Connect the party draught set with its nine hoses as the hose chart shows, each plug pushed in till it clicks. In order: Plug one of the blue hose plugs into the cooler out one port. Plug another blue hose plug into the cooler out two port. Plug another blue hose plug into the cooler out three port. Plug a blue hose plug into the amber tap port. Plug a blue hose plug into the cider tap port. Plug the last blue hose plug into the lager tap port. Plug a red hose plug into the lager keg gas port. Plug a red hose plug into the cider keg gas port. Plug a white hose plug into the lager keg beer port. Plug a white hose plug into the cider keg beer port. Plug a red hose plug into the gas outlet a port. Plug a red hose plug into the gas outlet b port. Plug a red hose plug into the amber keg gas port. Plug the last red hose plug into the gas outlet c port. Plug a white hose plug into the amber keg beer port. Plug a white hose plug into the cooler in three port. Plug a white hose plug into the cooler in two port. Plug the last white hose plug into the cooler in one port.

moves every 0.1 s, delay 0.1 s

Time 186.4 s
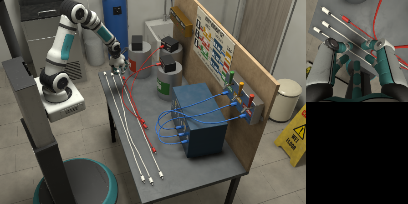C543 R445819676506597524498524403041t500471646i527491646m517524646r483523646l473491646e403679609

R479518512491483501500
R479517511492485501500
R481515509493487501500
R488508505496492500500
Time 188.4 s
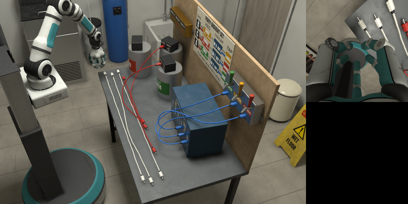C543 R403830709499600507530507405041t500471646i527491646m517524646r483523646l473491646e374687648

B497513500
hold
hold
hold
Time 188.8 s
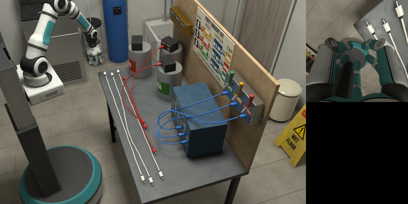C543 R398829714499600507529507405041t500471646i527491646m517524646r483523646l473491646e369687653

hold
hold
hold
hold
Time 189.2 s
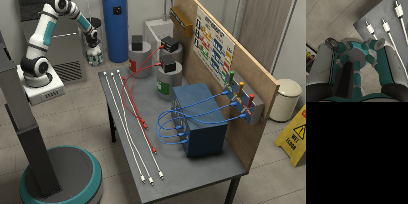C543 R399829714499600507529507405041t500471646i527491646m517524646r483523646l473491646e369687653

R510499501
R521500505501501500500
R530502508501502499500
R537502511501502499500
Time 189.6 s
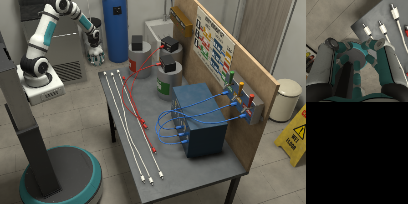C543 R403830715498600507529508405041t500471646i527491646m517524646r483523646l473491646e371689654

R544503512501501499500
R549506513
R547511513501500499500
R542515512
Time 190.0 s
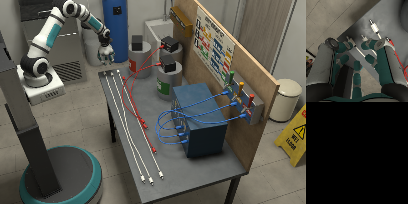C543 R422832721500600508527508404041t500471646i527491646m517524646r483523646l473491646e380697657

R530521508500499500500
R519525504499498501500
R509524502
R502519500499499500500
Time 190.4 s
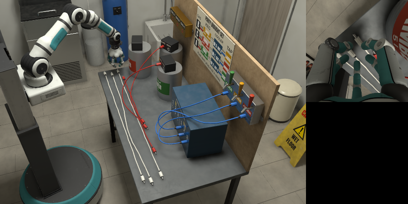C543 R436841725498600507529508405041t500471646i527491646m517524646r483523646l473491646e389710661

R499510499
hold
hold
hold
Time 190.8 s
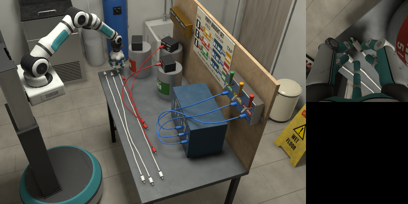C543 R437847725498600506530507405041t500471646i527491646m517524646r483523646l473491646e391715663

hold
R500512500
R500523501501501501500
R500523500
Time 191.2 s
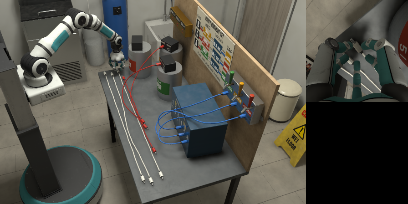C543 R437851726498600506529507405041t500471646i527491646m517524646r483523646l473491646e391716663

R500515500t500501500i499500500m499499500r501499500l501500500
R499510500t500505500i496501500m497497500r503496500l504501500
R499507501
R499504500501500500500i496501500m497496500l504501500
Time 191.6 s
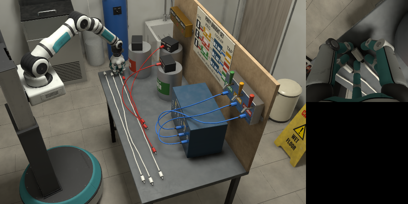C543 R437857726497600507529508404037t500474646i526491646m516522646r485521647l474492646e393722665

R500500499503500501500t500501500i499501500m499499500l501500500
R500499497505502501500m500499500l501500500
R499499497507504502500
R498498496511505503500t500501500i499500500m499499500
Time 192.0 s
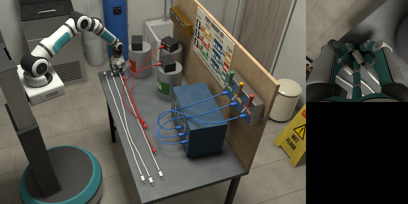C543 R437858727496599513527513405033t500476646i524493646m515520647r486519647l477492646e393722664

R498497496515506503500l501500500
R499496495516505503500m499500500r501499500
R500496495516503502500
R500496495516501502500
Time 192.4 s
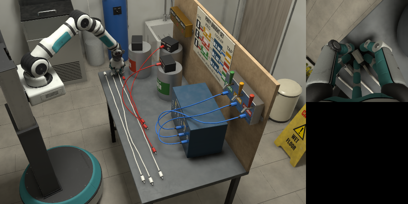C543 R436857726494594534519534408032t500477646i523492646m515520647r486519647l477492646e396718660

R500496495515500502500
R500496496516500502500
R500496496517499502500
R501496495517499502500
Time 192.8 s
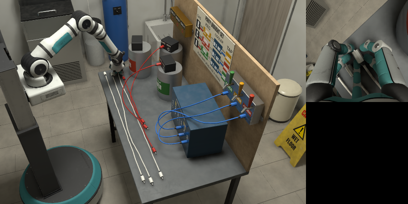C543 R436855725492583555517555418031t500477646i523492646m515520647r486518647l478492646e400716655

R501496495517500502500m499499500r500501500
R500496496517500503500
R501496496517499503500
R501497496513499502500m498499500
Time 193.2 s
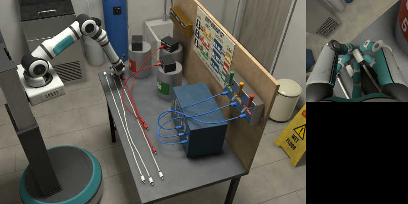C543 R436853724489567573515574435031t500477646i523492646m515519647r486519647l478492646e406720650

hold
Rm499500499
Rm500500499
hold
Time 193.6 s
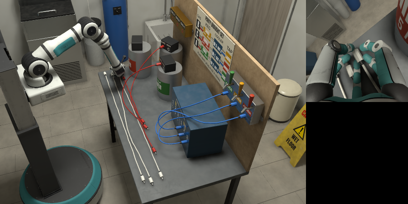C543 R436853724488561579515579441031t500477646i523492646m514519646r486520647l478492646e408723649

Rr501499499
Rm500501500
hold
Rt500504498i494502497m496495497r504494497l506502497
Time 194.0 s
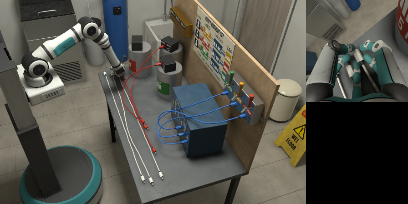C543 R436853724487561579515579441031t500477646i523492646m514519646r486519646l478492646e408723649

R500498499t500511495i485505493m491487493r509487493l515505493
Rt500516491i478507487m486481487r514481487l522508487
Ri482506489r513484488
Rt500508496i488504493m489489492r511489491l512504493
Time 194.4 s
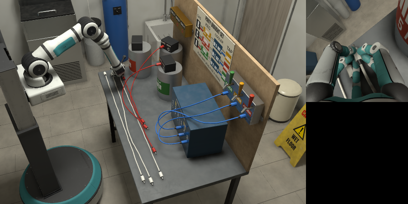C543 R437853724487561579515579441016t500484643i514495642m512512643r489511643l487495642e408723649

R499498498t500506497i491503494m490492493r510492493l509503494
R499497498t500505498i492503495m491493495r510493494l508503495
R500495499t500512493i483506488m485486487r515485486l517506488
R500493499t500513491i481507486m484484485r516484484l519506486
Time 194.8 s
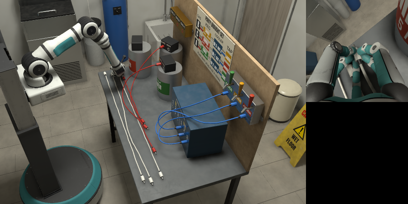C543 R436852724487561579515579441016t500484643i514495642m512512643r489511643l487495642e408722648

R500486498501501500500t500519487i473509478m479477477r521477476l527509478
R500475497501502500500t500520486i472510476m478476475r522476474l528509476
R502464492501505500500l528509476
R504457484500509500500i472509475m478477475l528509475
